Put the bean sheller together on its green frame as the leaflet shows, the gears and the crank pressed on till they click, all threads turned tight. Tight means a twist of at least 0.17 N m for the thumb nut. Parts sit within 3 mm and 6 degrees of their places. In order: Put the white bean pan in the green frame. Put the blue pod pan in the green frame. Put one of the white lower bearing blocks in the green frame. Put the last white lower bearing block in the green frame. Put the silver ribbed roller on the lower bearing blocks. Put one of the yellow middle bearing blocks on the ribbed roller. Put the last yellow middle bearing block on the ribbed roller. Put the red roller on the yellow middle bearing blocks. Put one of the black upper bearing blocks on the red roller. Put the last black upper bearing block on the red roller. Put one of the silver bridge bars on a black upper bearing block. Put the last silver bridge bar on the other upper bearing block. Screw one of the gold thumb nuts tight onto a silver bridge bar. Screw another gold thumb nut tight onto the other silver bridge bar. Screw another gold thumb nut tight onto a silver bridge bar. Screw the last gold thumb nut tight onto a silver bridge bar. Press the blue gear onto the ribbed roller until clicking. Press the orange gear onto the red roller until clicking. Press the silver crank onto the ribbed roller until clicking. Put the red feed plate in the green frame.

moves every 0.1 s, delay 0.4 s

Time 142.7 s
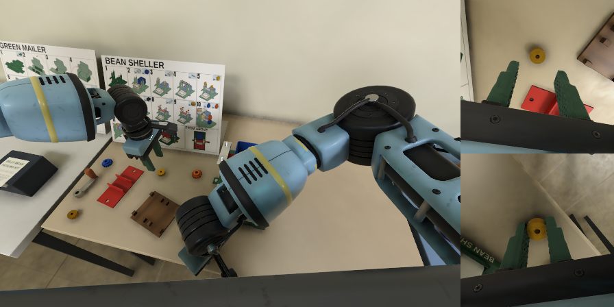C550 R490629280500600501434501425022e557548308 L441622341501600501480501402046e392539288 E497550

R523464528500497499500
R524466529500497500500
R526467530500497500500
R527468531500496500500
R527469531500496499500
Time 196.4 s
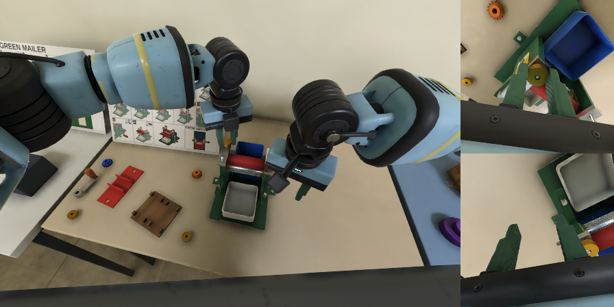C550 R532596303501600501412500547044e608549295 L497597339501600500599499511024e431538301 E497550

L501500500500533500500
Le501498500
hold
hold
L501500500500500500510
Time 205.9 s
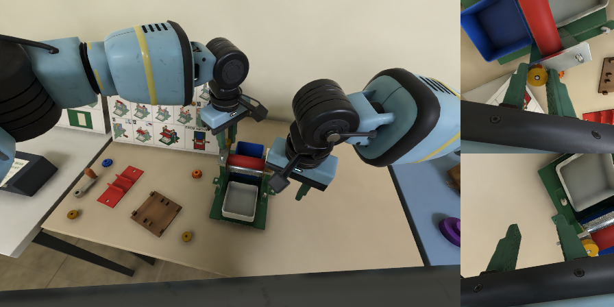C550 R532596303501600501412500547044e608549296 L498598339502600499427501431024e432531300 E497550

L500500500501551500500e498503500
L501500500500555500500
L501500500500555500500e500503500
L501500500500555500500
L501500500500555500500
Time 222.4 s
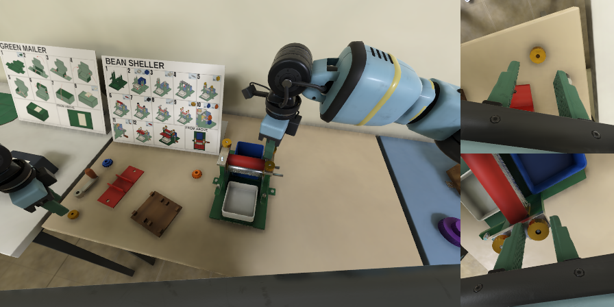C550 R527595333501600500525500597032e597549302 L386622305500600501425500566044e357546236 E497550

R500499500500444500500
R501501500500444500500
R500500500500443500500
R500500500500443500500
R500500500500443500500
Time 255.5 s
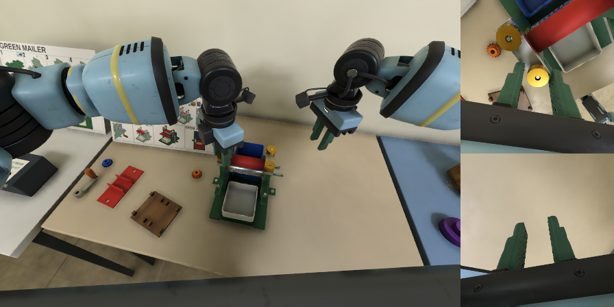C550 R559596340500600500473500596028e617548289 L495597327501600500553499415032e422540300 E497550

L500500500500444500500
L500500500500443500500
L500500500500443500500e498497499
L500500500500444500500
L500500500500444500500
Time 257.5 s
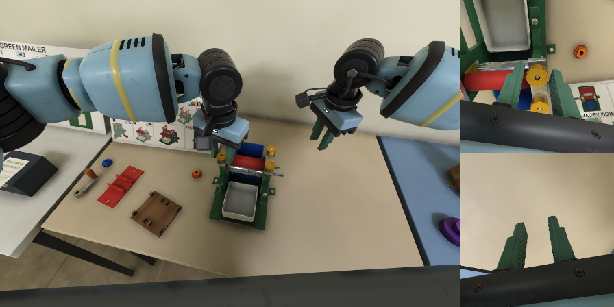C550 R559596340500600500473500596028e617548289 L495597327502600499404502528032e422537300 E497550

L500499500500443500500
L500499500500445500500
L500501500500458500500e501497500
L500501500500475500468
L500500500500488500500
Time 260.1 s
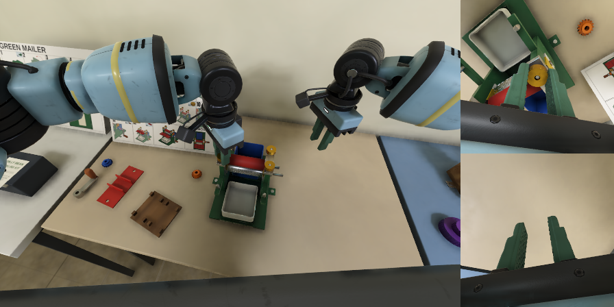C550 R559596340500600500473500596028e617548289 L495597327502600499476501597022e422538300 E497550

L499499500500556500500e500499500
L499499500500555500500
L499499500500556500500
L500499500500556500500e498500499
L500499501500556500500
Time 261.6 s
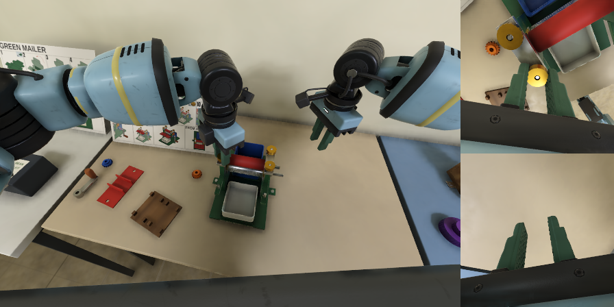C550 R559596340500600500473500596028e617548289 L495597327501600499553499415022e422541300 E497550

hold
hold
L500500500500496500500
L500500500500477500500e500496500
L500500500500456500500
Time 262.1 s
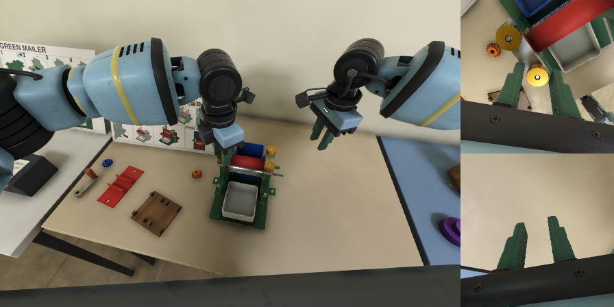C550 R559596340500600500473500596028e617548289 L495597327502600499553499415032e422541300 E497550

L500500500500445500500
L500501500500443500500e500498500
L500500500500444500500
L500500500500444500500
L500500500500444500500e500498500
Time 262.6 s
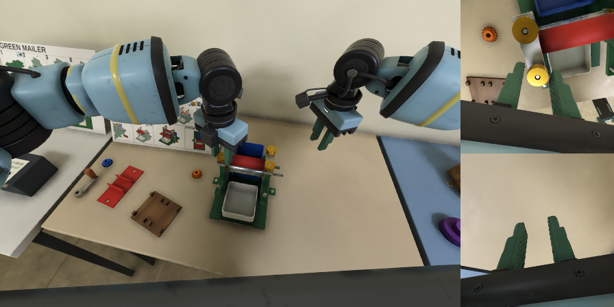C550 R559596340500600500473500596028e617548289 L495597327502600500590498456032e422540300 E497550

L500500500500444500500
L500500500500443500500
L500500500500443500500e501498500
L500500500500444500500
L500500500500444500500e501497500
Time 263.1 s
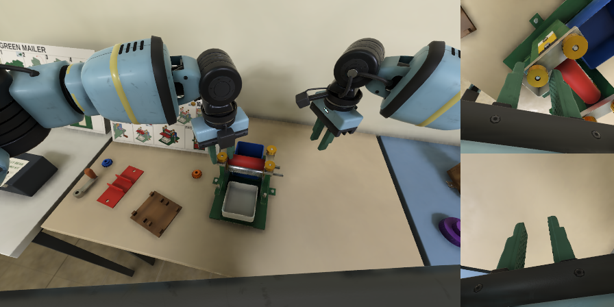C550 R559596340500600500473500596028e617548289 L495597327502600500575499566032e422539300 E497550

L500500500499443500500
L500499500500443500500e501497500
L500500500500443500500
L500500500500444500500e501497500
L500500500500444499500
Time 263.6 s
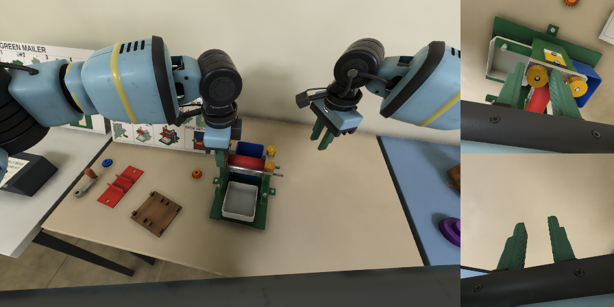C550 R560596340500600500473500596028e617548289 L495597327501600500489501599032e422538300 E497550

L500500500500443499500e500495500
L500501500500443500500
L500500500500444500500
L500499500500444500500e501498500
L500500500499443500500
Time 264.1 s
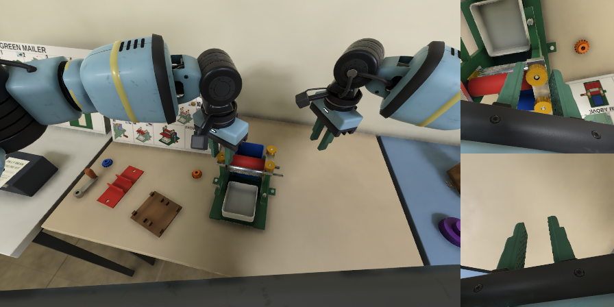C550 R559596340500600500473500596028e617548289 L495597327502600500407502538032e422536300 E497550

L500500500500443500500e500495499
L500500500500444500500
L500499500500445500500
L500501499500458500500e500497500
L500500500500475500468
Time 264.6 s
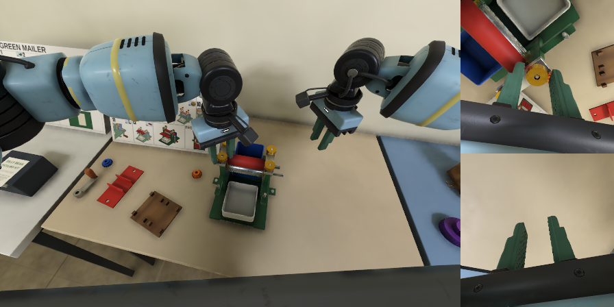C550 R560596340500600500473500596028e617548289 L495597327501600500430501429032e423536300 E497550

L500500500500488500500
hold
hold
hold
hold
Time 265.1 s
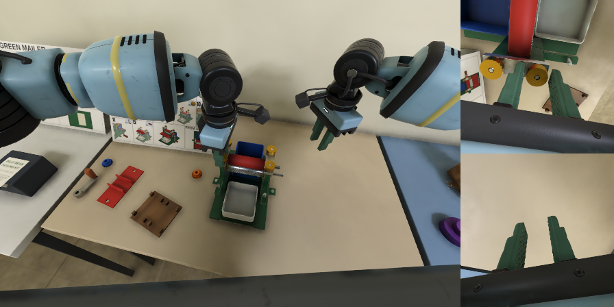C550 R559596340500600500473500596028e617548289 L495597327501600500477500403023e423534299 E497550

L500500500500523500500
L500500500500547500500e499502500
L500500500500555500500
L500500500500556500500
L500500500500556500500e499502500
L500500499500556500500
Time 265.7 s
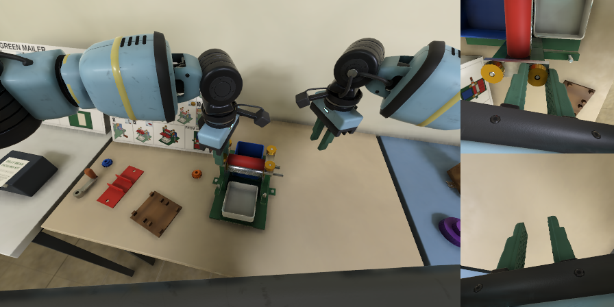C550 R559596340500600500473500596028e617548289 L495597327501600500446500416022e423534299 E497550

L500500499500556500500
L500500499500556500500e500502500
L500500499500556500500
L499500499500556500500
L499500499500556500500e499501500
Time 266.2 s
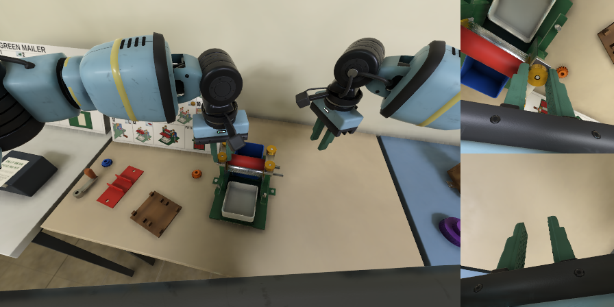C550 R559595340500600500473500596028e617548289 L495597327501600500401501516022e422536299 E497550

L499500500500556500500
L499500500500556500500
L499500500500556500500e499501500
L499499500500556500500
L499499500500556500500
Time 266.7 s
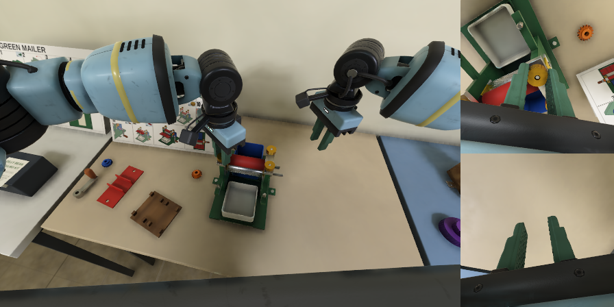C550 R559596340500600500473500596028e617548289 L495597327502600500456501590022e422538300 E497550

L499499500500556500500e498500499
L499499500500556500500
L499499500500556500500
L499499501500555500500e499500500
L499499501500556500500
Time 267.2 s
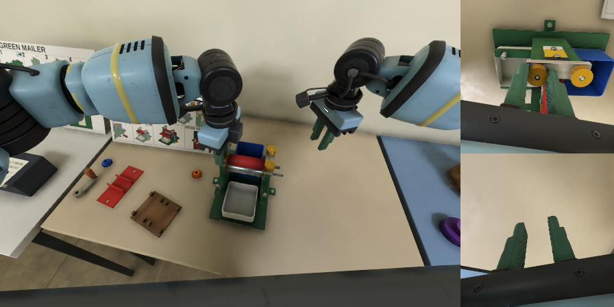C550 R559596340500600500473500596028e617548289 L495598327502600499565499576022e422539300 E497550

L500499501501556500500
L500499501501556500500e500500500
L500499501500556500500
L500499501500556500500e498499499
L500499501500552499500
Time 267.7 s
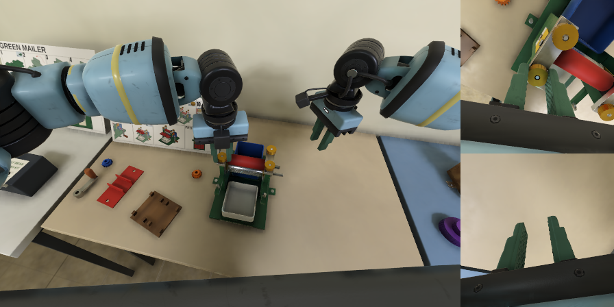C550 R559596340500600500473500596028e617548289 L495597327501600499600499491022e422540300 E497550

L500499500500532499500
hold
L500499500500502500500
hold
hold
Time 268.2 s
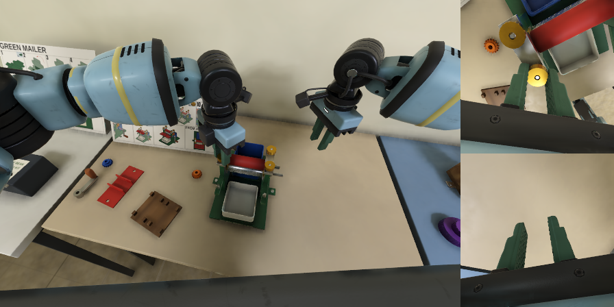C550 R559596340500600500473500596028e617548289 L495598327502600499554499416022e422541300 E497550

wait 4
L500498500
hold
hold
L500498500500500500510
hold
hold
L500501500
L500501500500487500500
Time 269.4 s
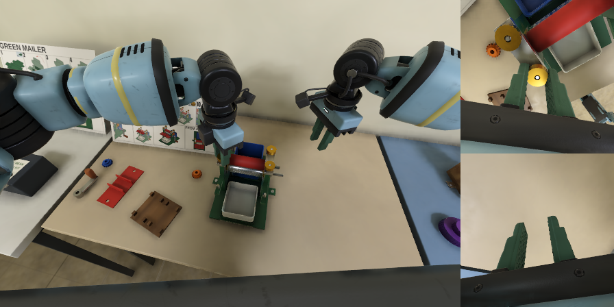C550 R559596340500600500473500596028e617548289 L495598327502600499553499415026e422541300 E497550

L500501500500464500500e500497500
L500500500500449500500
L500500500500445500500
L500500500500444500500e500499500
L500500500500443500500
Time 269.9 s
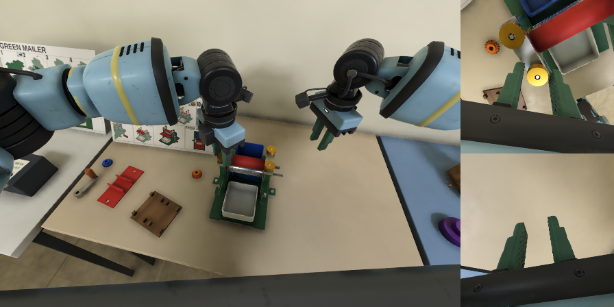C550 R559596340500600500473500596028e617548289 L495597327502600500572499431032e422540300 E497550

L500500500500443500500e500497500
L500501499500444500500
L500500500500444500500
L500499500500443500500e501497500
L500500500500443500500
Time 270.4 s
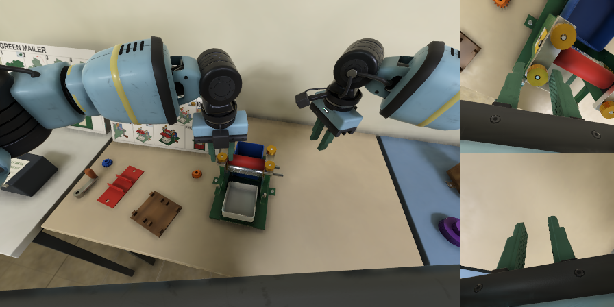C550 R559596340500600500473500596028e617548289 L495597327502600500596499529032e422539300 E497550

L500500500500444500500
L500500500499444500500e500497500
L500500500500444500500
L500500500500443500500
L500500500500444500500e499496499
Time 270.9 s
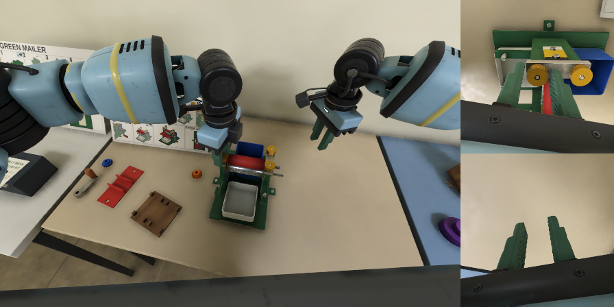C550 R559596340500600500473500596028e617548289 L495597327501600500520500598032e422539300 E497550

L500500500500444500500
L501499500500443500500
L500501500500443499500e500498500
L500500500500443499500
L499500500500444500500
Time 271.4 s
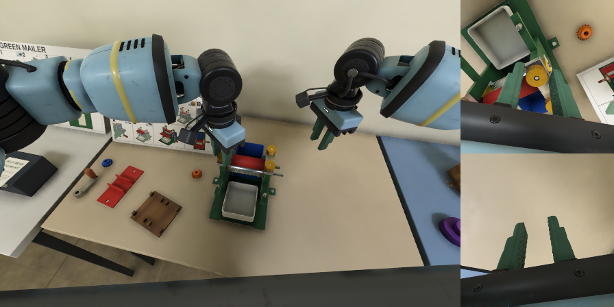C550 R560596340500600500473500596028e617548289 L495597327501600500424501565032e422537300 E497550

L500500500499450500500e501496500
L500500500500460500500
L500499500500475500468
L500500500500489500500
hold
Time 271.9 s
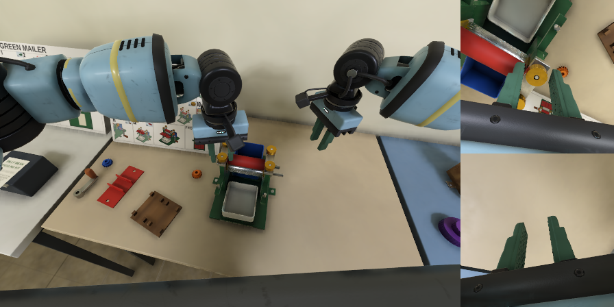C550 R559596340500600500473500596028e617548289 L495597327502600499408501461032e422536300 E497550

hold
L500500500500513500500
L500500500500536500500
L500500500500551500500e500502500
L500500500500556500500
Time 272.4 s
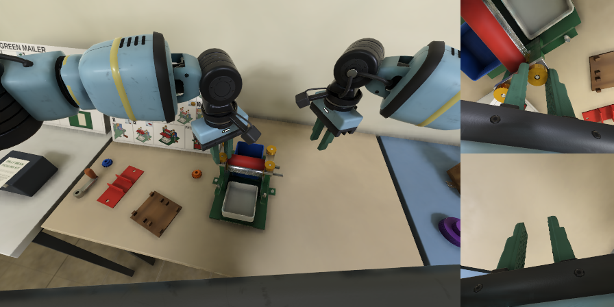C550 R559596340500600500473500596028e617548289 L495597327502600500415501447022e422535300 E497550

L500500500500557500500
L500500500500557500500e500502500
L500500500500557500500
L500500500500557500500
L500500500500556500500e499501500
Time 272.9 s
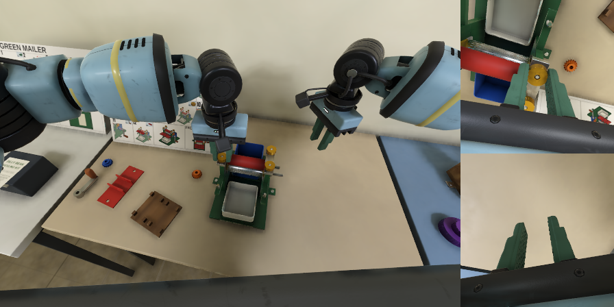C550 R560596340500600500473500596028e617548289 L495597327502600500405502532022e422537300 E497550

L500500500500557500500
L500500500500557500500
L500500500500557500500e499501500
L500500500500556500500
L500500500500556500500e500500500
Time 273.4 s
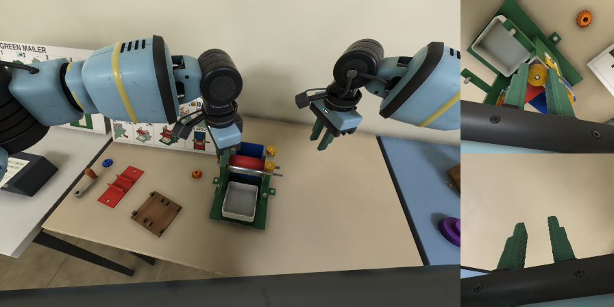C550 R559596340500600500473500596028e617548289 L495597327501600499483501599022e422538300 E497550

L500500500500557499500
L500500500500557499500
L500500500500557500500e500501500
L500500500501557500500
L500500500500557499500e499500500
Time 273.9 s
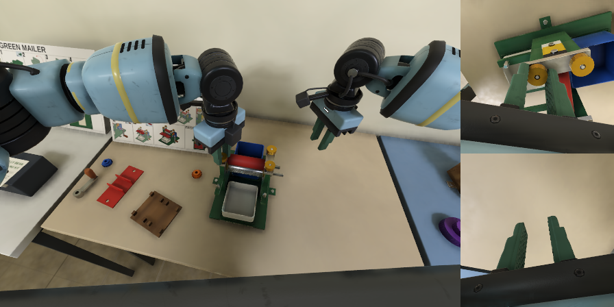C550 R559595340500600500473500596028e617548289 L495597327501600499578499562022e422539300 E497550

L500500500500556500500
L500500500500556500500
L500500500500557500500e498501499
L500500500500544500500
L500500500500521500500
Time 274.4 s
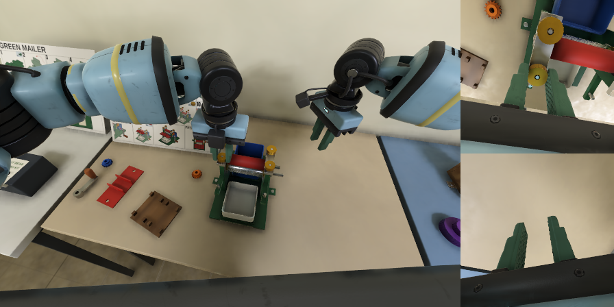C550 R559595340500600500473500596028e617548289 L495597327501600499588499452022e422539300 E497550

hold
hold
hold
hold
L500501500
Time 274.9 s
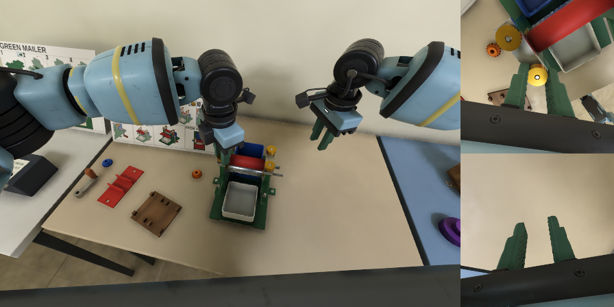C550 R559596340500600500473500596028e617548289 L495597327501600499553499415022e422540300 E497550

hold
hold
L500501500500500500510
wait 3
L500500500500487499500
L500500500500465499500e499498500
L500500500500449500500
L500500500500444500500
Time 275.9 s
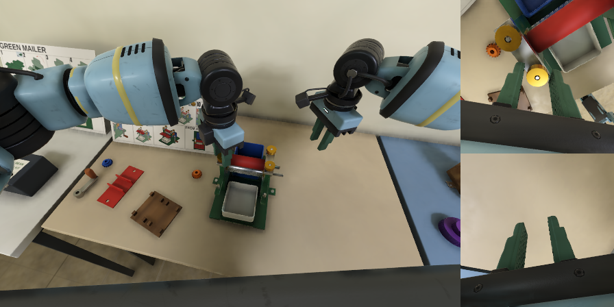C550 R559596340500600500473500596028e617548289 L495598327501600499553499415032e422541300 E497550

L500500500500444500500e501498500
L500500500500443500500
L500499500500443500500
L500501500499444500500e501498500
L500500500499444500500
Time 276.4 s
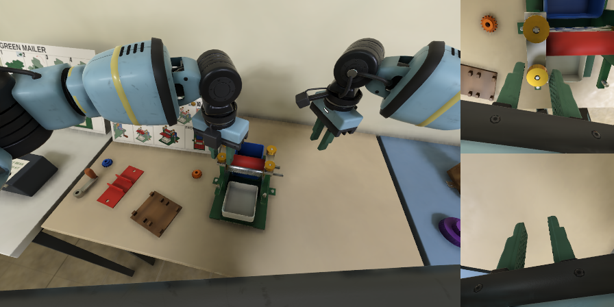C550 R559596340500600500473500596028e617548289 L495598327502600500597498476032e422540300 E497550

L500500500500444500500
L500500500500443500500e500498500
L500500500500443500500
L500500500500443500500
L500500500499444500500e500497500
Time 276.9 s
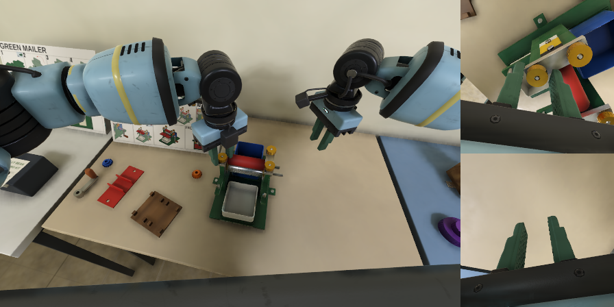C550 R559596340500600500473500596028e617548289 L495598327502600499568499574032e422540300 E497550

L500500500499444500500
L500500500500443500500
L500500500500443500500e500496500
L500500500500444500500
L500500500500444500500
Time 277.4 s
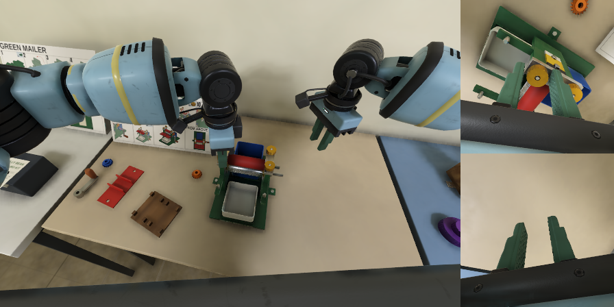C550 R559596340500600500473500596028e617548289 L495598327502600499468501595032e422538300 E497550

L500500500500443500500e501498500
L500500500500444500500
L500500500500450500500e501497500
L500500500500460500500
L500499500500474500468
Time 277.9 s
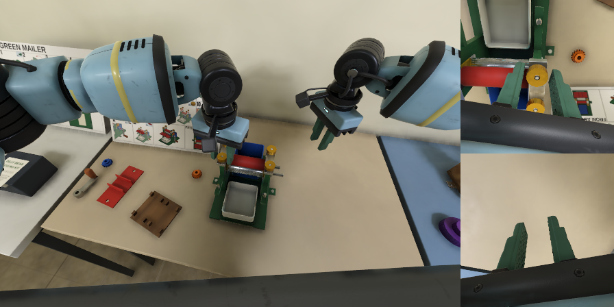C550 R559596340500600500473500596028e617548289 L495598327502600500402502517032e422537300 E497550

hold
hold
L500500500500500500500
L500500500500512500500
L500500500500534500500e500501500
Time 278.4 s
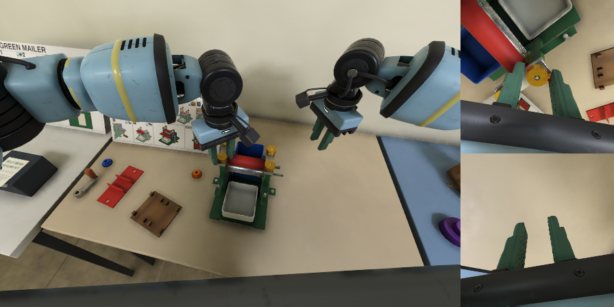C550 R559596340500600500473500596028e617548289 L495597327501600500415501447023e423536300 E497550

L500500500500550500500
L500500500500555500500e499501500
L500500500500555500500
L500500500500555500500
L500500500500555500500e500502500
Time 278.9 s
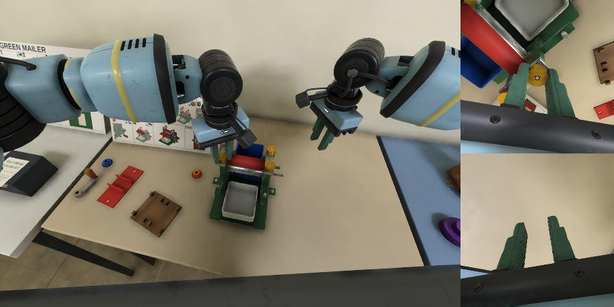C550 R559596340500600500473500596028e617548289 L495598327501600500402501478022e423537300 E497550

L500500500500555500500
L500500500500555500500e500500500
L500500500500555500500
L500500500500555500500
L500500500500555500500e500501500
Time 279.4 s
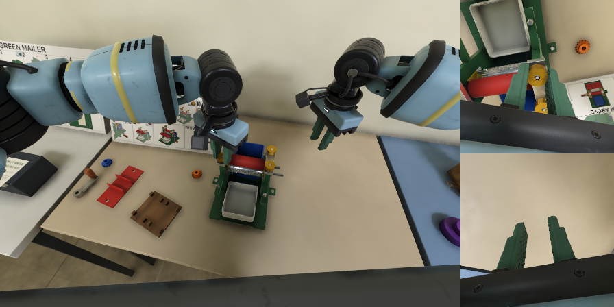C550 R559595340500600500473500596028e617548289 L495597327502600500432501573022e422538300 E497550

L500500500500554500500
L500500500500554500500
L500500500500555500500e500500500
L500500500500555500500
L500500500500555500500
